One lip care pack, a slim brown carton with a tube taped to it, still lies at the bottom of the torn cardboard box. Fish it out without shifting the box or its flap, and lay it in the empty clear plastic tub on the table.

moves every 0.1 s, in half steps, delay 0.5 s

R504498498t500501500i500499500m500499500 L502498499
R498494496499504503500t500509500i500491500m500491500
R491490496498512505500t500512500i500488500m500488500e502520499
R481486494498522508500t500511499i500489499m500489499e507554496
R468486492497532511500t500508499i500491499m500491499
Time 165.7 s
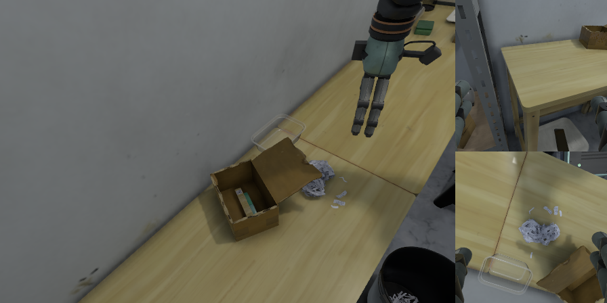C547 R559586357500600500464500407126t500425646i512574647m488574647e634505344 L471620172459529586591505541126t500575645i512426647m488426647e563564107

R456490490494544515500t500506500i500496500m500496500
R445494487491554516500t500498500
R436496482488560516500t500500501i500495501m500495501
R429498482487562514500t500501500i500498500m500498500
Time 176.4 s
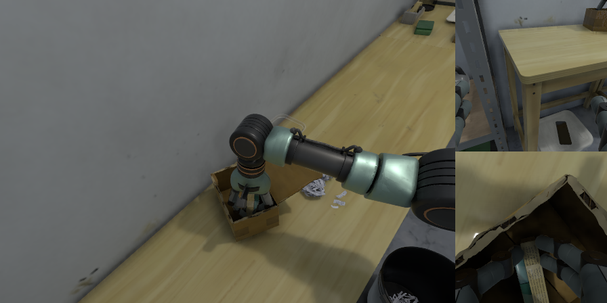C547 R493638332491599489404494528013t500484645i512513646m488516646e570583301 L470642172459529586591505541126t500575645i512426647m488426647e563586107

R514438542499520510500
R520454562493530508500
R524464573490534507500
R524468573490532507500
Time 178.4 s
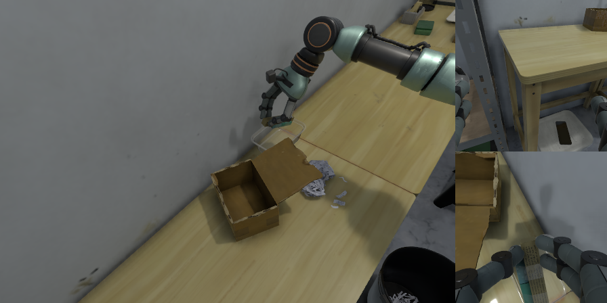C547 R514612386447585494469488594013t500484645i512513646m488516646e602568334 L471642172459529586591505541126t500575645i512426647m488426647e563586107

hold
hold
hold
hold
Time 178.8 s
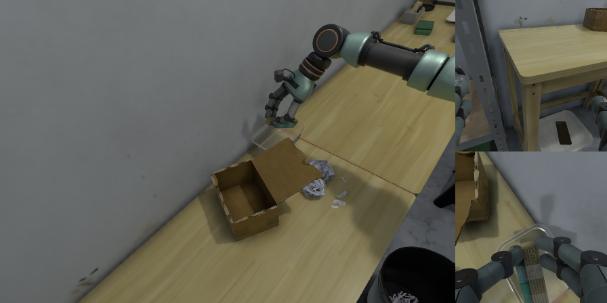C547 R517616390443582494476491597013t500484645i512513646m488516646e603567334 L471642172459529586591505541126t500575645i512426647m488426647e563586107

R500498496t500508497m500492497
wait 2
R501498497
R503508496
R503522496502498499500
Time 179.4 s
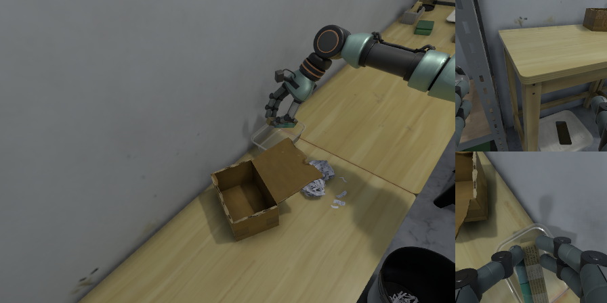C547 R517616390443582494477490597013t500484645i512513646m488516646e603567334 L471642172459529586591505541126t500575645i512426647m488426647e563586107

R503538496
R501546497
R501550497
R502550499
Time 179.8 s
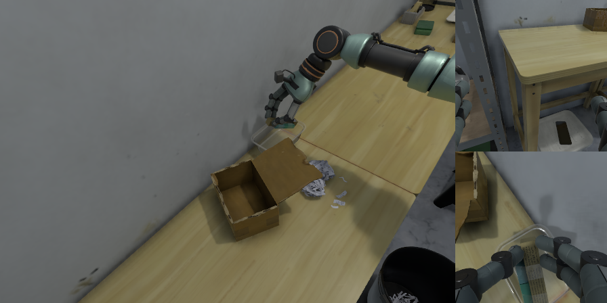C547 R517617390443582494476490597013t500484645i512513646m488516646e603568334 L471642172459529586591505541126t500575645i512426647m488426647e563586107

R499544498
R495538498
R490530499
R487522498
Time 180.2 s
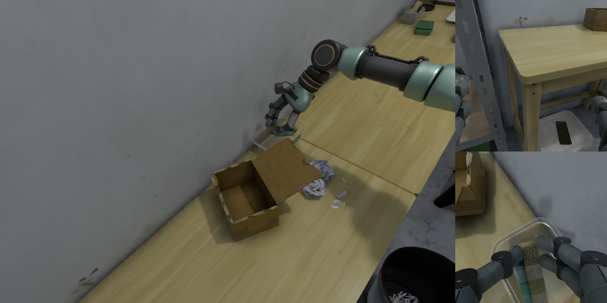C547 R517626390443582494475490596013t500484645i512513646m488516646e601569332 L471642172459529586591505541126t500575645i512426647m488426647e563586107

R486516496
R489514497t500506498i500496499m500494498
Rt500502499i500499499m500498499
Rt500499500i500501500m500501500
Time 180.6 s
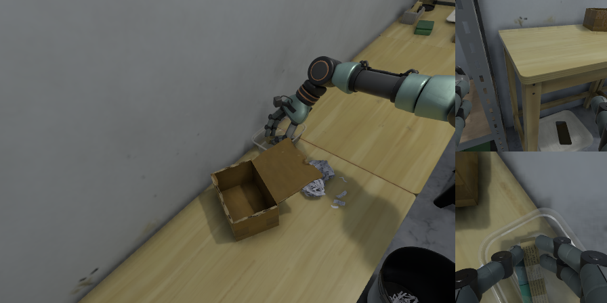C547 R516636390443582494475490596013t500484645i512512646m488516646e596571330 L471642172459529586591505541126t500575645i512426647m488426647e563586107

Rt500498500i500502500m500502500
Rt500497500i500504500m500503500
Rt500496500i500507500
R502498499500498500500
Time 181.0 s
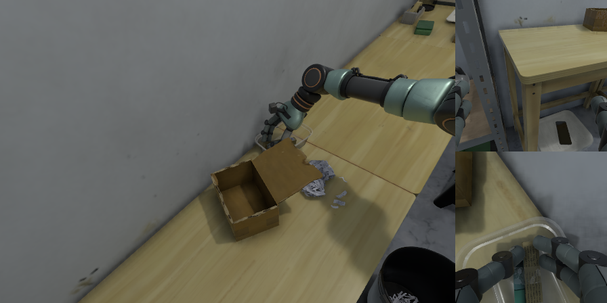C547 R513640389443582494476490596011t500485645i512510646m488515646e589569329 L471642172459529586591505541126t500575645i512426647m488426647e563586107

hold
hold
hold
hold
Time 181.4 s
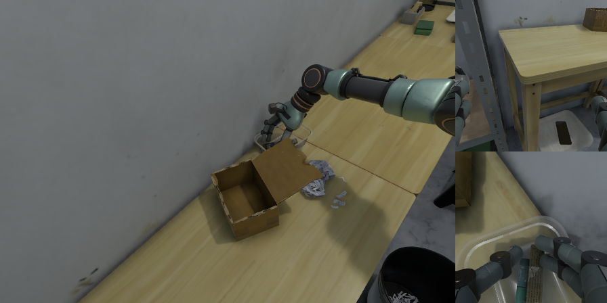C547 R513640389443582494476490596016t500482645i512513645m488517646e589569329 L471642172459529586591505541126t500575645i512426647m488426647e563586107

Ri500501500m500501500
Rt500499501i500502501m500501501
Rm500501501
hold
R502496499
R504486500501502502500
R509472500
R518458499501500502500
R522444499t500496500i500504500m500504500
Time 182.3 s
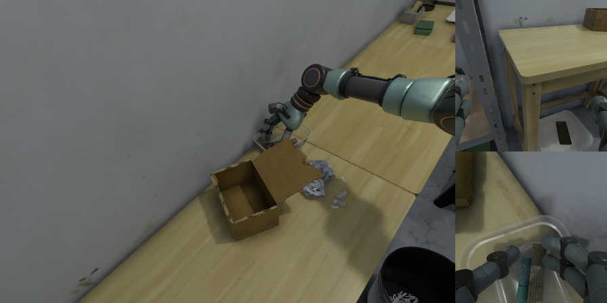C547 R513640389443582494475490596024t500479646i512520646m488520647e588569330 L471642172459529586591505541126t500575645i512426647m488426647e563586107

R528434501t500488500i500513500m500513500
R532430501t500480500i500520500m500520500
R534434500t500477500i500524500m500524500
R533444498
R524460498
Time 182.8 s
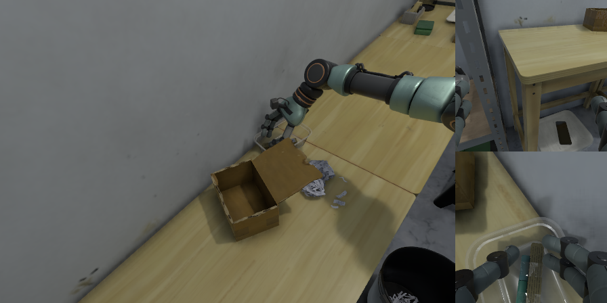C547 R515633390443582495476489596024t500479646i512520646m488520647e598571331 L471642172459529586591505541126t500575645i512426647m488426647e563586107

R516474500
R509486500
hold
hold
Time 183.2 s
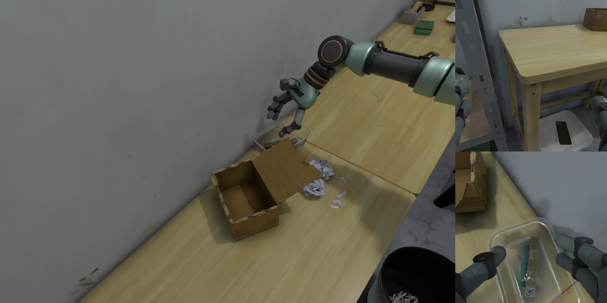C547 R522619390443582495475489596068t500457646i512542647m488542647e610567335 L471642172459529586591505541126t500575645i512426647m488426647e563586107

hold
hold
hold
hold
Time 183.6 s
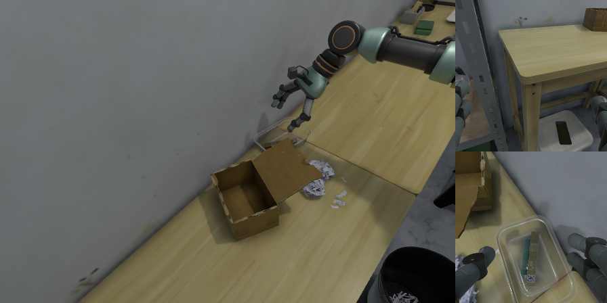C547 R524615390442582495475489596079t500452646i512547647m488548647e613565336 L471642172459529586591505541126t500575645i512426647m488426647e563586108

hold
hold
hold
hold
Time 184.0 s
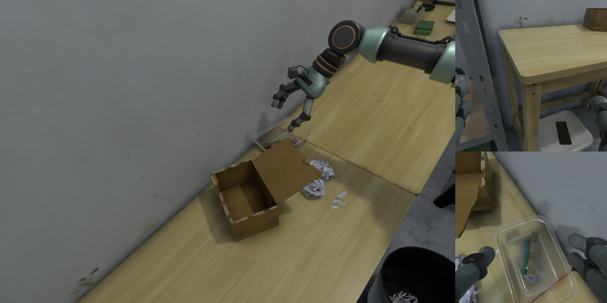C547 R524615390442582495475489596079t500452646i512548646m488548647e613565336 L471642172459529586591505541126t500575645i512426647m488426647e563586108

hold
hold
hold
hold
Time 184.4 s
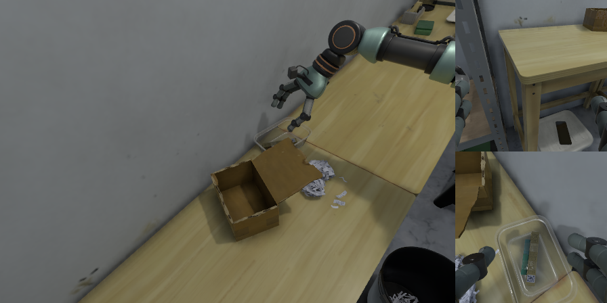C547 R524615390442582495475489596079t500452646i512548646m488548647e613565336 L471642172459529586591505541126t500575645i512426647m488426647e563586108

done
